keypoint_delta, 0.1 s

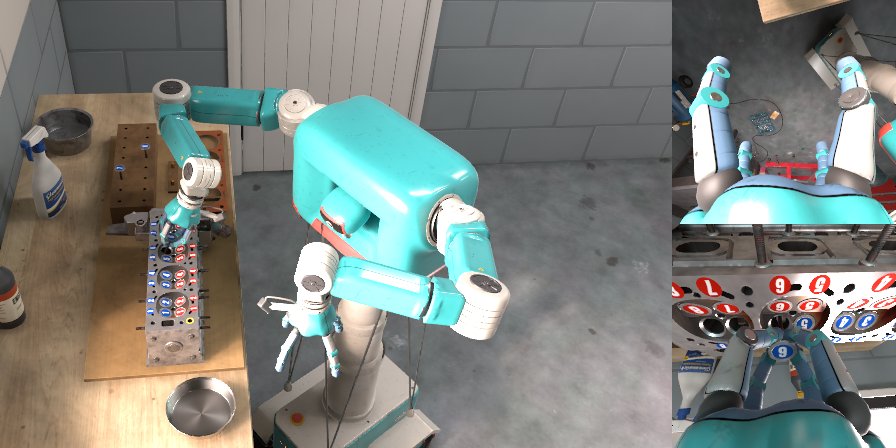R -304 1278 1291, -38 92 -13, -52 -33 -79, 4, tips 0 -10 122, 7 0 122, 0 8 121, -11 0 122. L 37 1130 878, 0 100 0, -66 0 75, 126, tips 0 73 123, 73 0 123, 0 -73 123, -73 0 123. Base. Camera 1441, 5 68 73, 100 -8 0

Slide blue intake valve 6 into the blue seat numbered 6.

R500502500502501505496497495t500496500i504500500m500504500r496500500 B500500500
